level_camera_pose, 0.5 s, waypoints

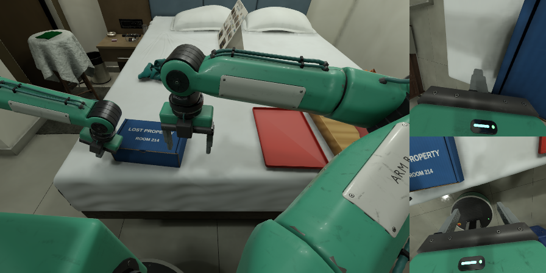R -34 370 324, 0 100 1, 99 0 -11, 90. L -358 523 419, -44 89 10, 89 45 -8, 0. Base. Camera 1262, 1 72 70, 100 -2 0
R491593331500600501599500489090 L410631355456589510589545492000 B500500500

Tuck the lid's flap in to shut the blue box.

L408627355454588510588547491000
